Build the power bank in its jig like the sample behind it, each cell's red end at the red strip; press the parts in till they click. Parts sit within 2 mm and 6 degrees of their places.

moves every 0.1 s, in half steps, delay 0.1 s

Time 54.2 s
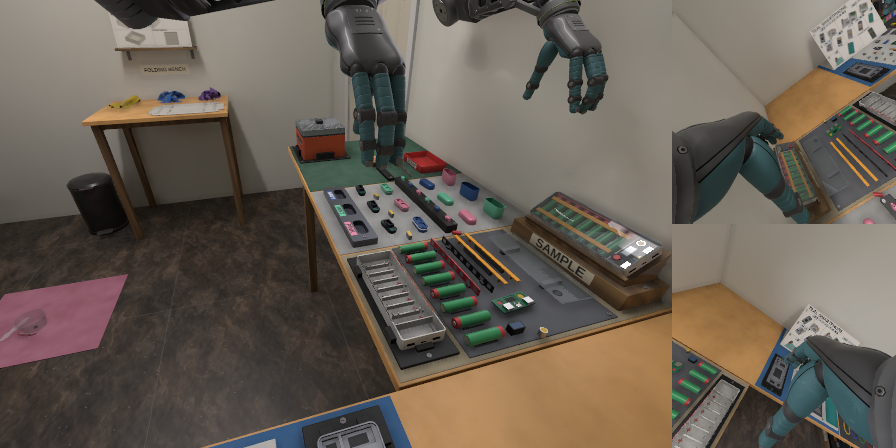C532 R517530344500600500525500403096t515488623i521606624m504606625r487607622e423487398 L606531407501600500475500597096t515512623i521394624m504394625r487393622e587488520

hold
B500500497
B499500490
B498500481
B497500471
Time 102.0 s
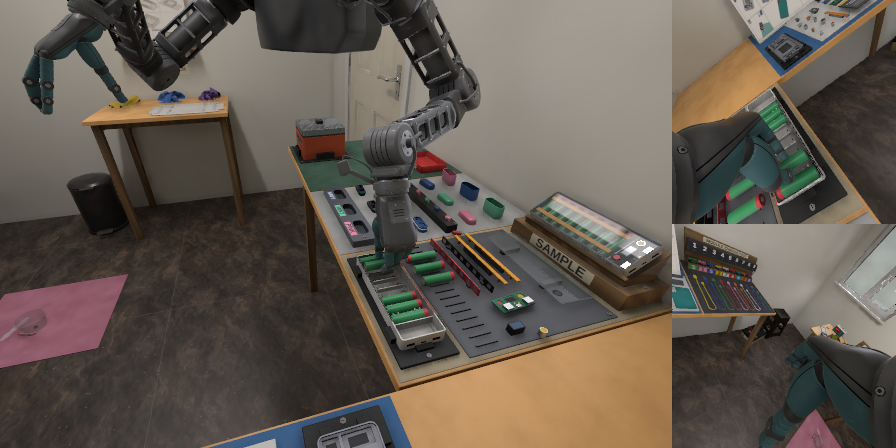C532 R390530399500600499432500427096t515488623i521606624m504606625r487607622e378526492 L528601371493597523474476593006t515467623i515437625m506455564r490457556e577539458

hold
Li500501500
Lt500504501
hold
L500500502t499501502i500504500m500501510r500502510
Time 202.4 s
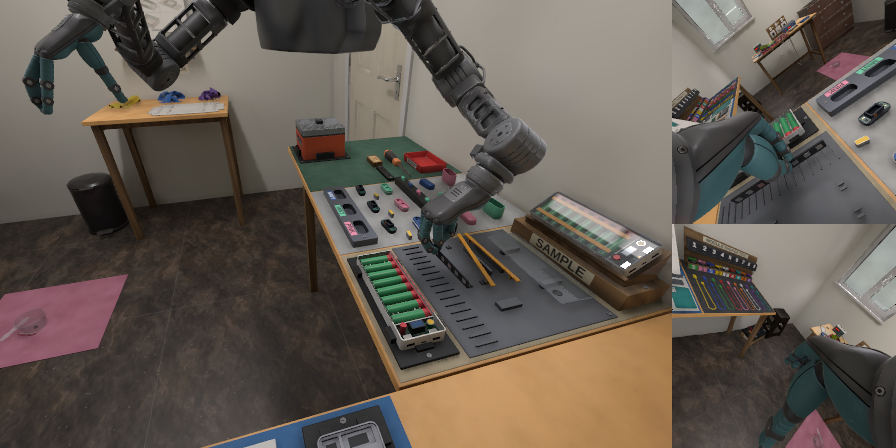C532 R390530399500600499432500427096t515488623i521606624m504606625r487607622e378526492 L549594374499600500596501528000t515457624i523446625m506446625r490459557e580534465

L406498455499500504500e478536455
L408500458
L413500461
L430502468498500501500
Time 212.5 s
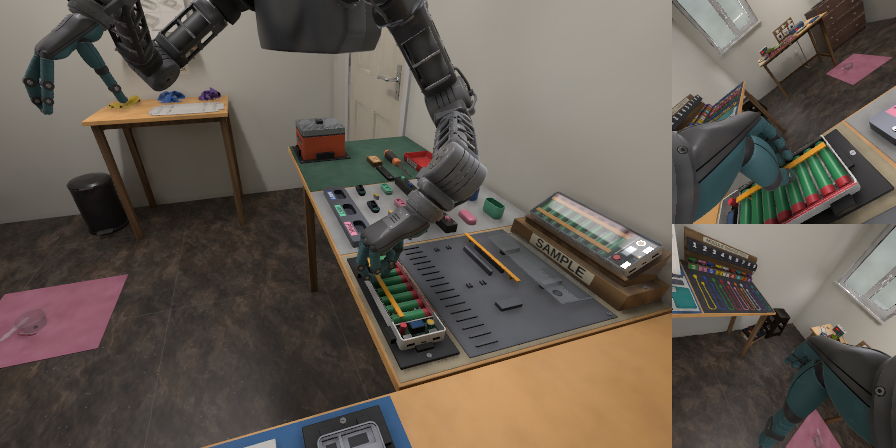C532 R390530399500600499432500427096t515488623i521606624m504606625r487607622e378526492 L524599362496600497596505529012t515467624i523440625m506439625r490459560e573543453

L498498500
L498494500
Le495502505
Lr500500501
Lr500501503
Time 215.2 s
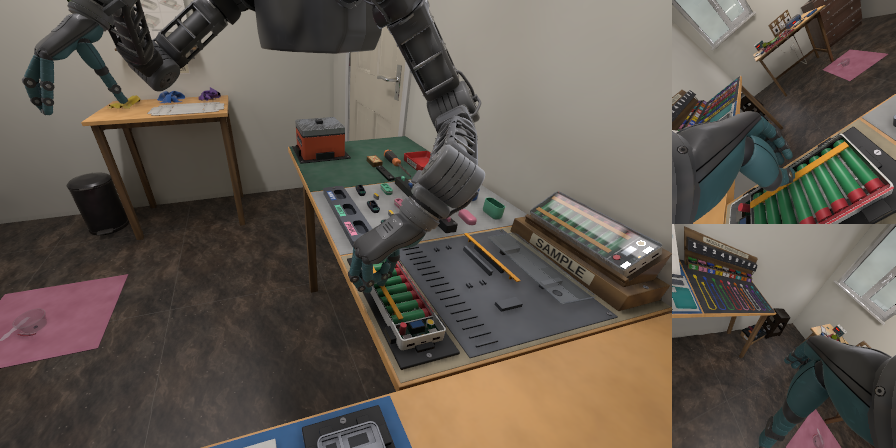C532 R390530399500600499432500427096t515488623i521606624m504606625r487607622e378526492 L522599355500600500596500527012t515466624i523439625m506438625r490460566e573544444

L555474520t498506501
L578478532t501500500
L591492540e520474552
L599500542t502498499e517476554
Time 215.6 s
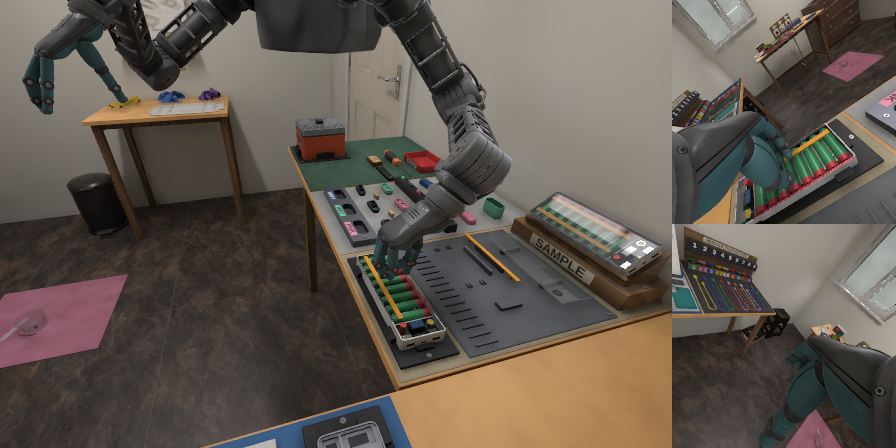C532 R390530399500600499432500427096t515488623i521606624m504606625r487607622e378526492 L537595361500600499596501527016t514470625i523439625m506438625r490460566e578539453

L599500542
L599500542500500502500
L599502542
L599502542
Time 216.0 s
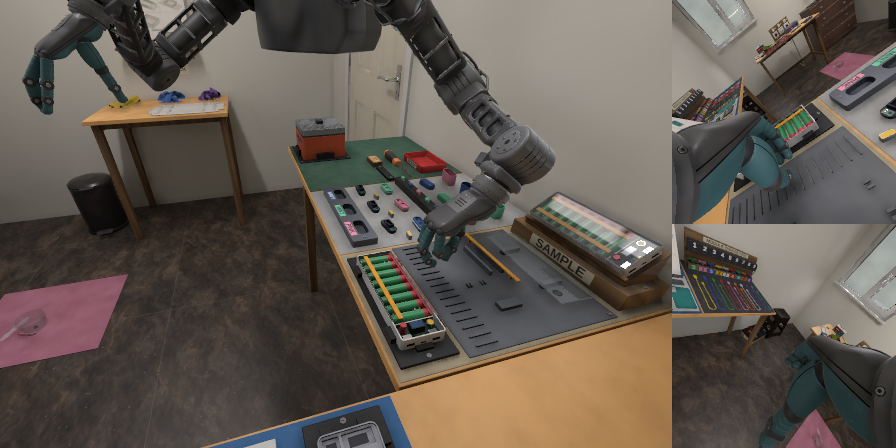C532 R390530399500600499432500427096t515488623i521606624m504606625r487607622e378526492 L559595371498600498596502527015t515469624i523439625m506438625r490460566e581534462

L597500541502500500500
L595500539501500502500
L590502537500500502500
L573508531
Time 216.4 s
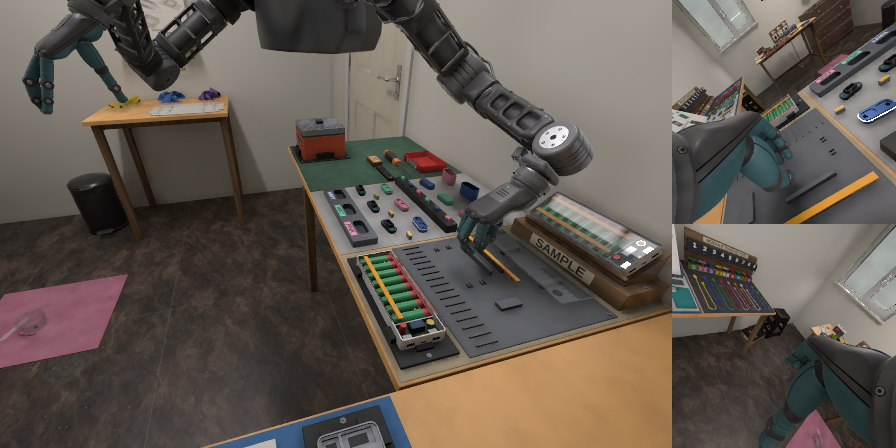C532 R390530399500600499432500427096t515488623i521606624m504606625r487607622e378526492 L579595379496600498596504528015t515469624i523439625m506438625r490460566e584529467

L554512524500500500500
L530514512
L513512505
L502508500
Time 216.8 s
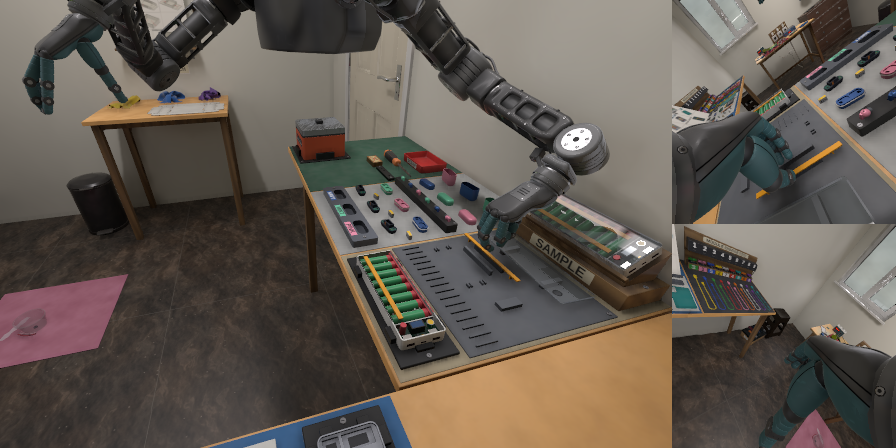C532 R390530399500600499432500427096t515488623i521606624m504606625r487607622e378526492 L587597383496600498596504527015t515469624i523439625m506438625r490460566e584528468

hold
hold
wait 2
L500510500
L500522500
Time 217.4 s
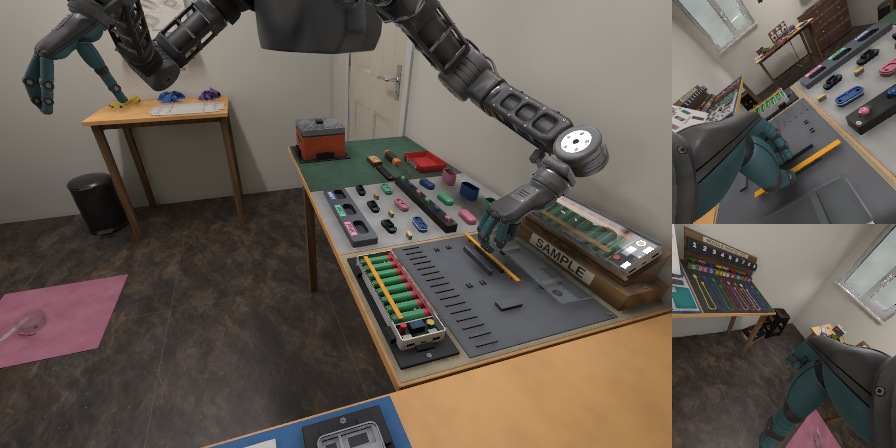C532 R390530399500600499432500427096t515488623i521606624m504606625r487607622e378526492 L587598383496600498596504527015t515469624i523439625m506438625r490460566e584529467

L498524500500500502500
L498520500
L500516500
L500510500t500496500i500504500m500505500
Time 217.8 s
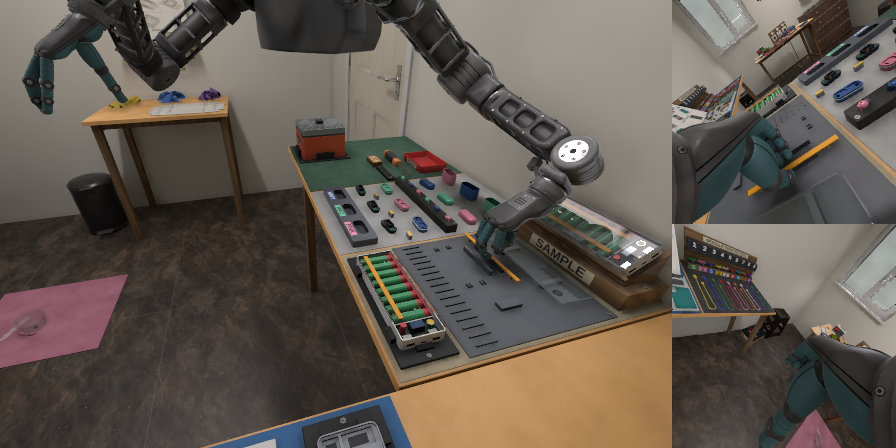C532 R390530399500600499432500427096t515488623i521606624m504606625r487607622e378526492 L586603383495600498596505528015t515469624i523439625m506438625r490460566e583530466

L498506500
Lt500496500i500504500m500505500
L498502500t499500500i501500500m500501500
Lt500496499i500502500m500502499r500500499
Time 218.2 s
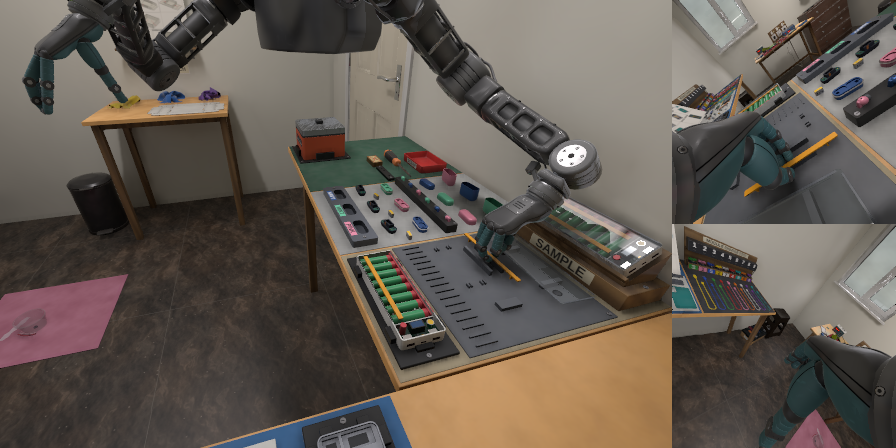C532 R390530399500600499432500427096t515488623i521606624m504606625r487607622e378526492 L586604383496600498596505528007t515465624i523443625m506443626r490460566e583531466

Lm500502499r500500497
hold
L500498500m500503499r500500497
L500488500i500502499r500499498
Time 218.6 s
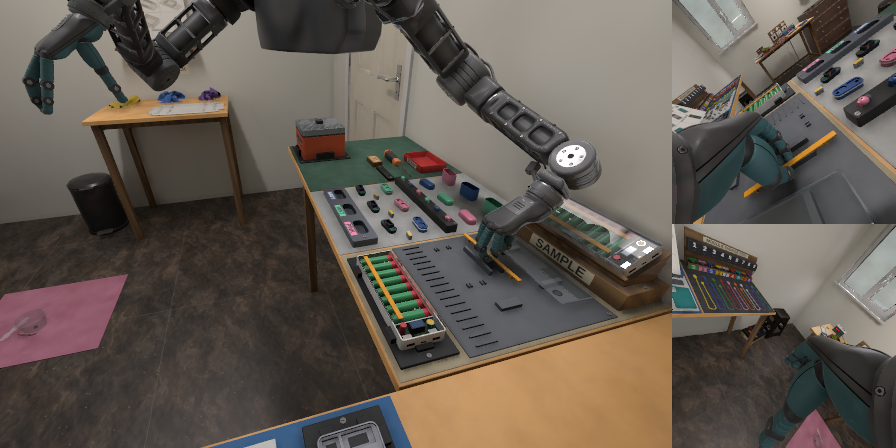C532 R390530399500600499432500427096t515488623i521606624m504606625r487607622e378526492 L586604382496600498596505528006t515464624i524443626m507444625r490460563e583531466

L498478500r500499498
L487464495t500496499
L467454485
L439464472
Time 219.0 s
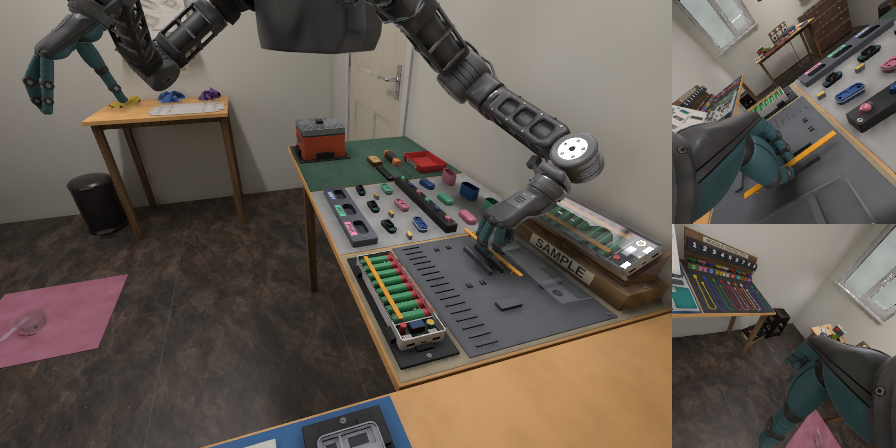C532 R390530399500600499432500427096t515488623i521606624m504606625r487607622e378526492 L584598382496600498596505527005t515464624i524444625m507444625r490459561e584529467

L415482462
L404496457
L402500456
L404500457
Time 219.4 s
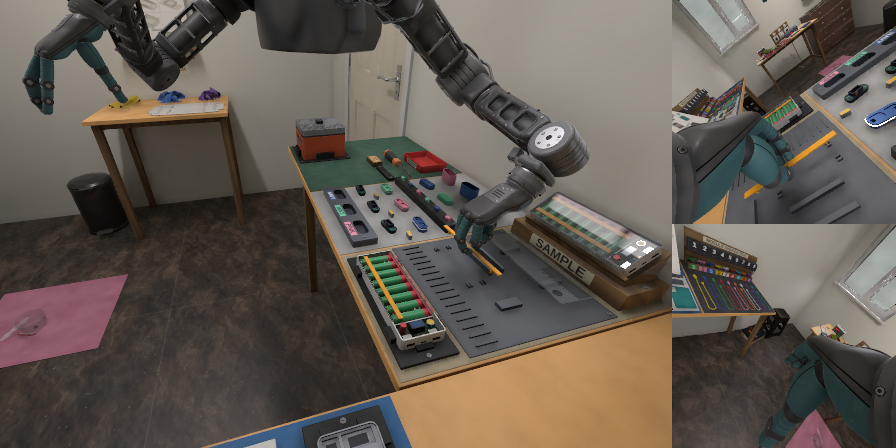C532 R390530399500600499432500427096t515488623i521606624m504606625r487607622e378526492 L566595373496600498596504528005t515464624i524444625m507444625r490459561e582533464

L404498457
L406498457
L411500461
L428504467
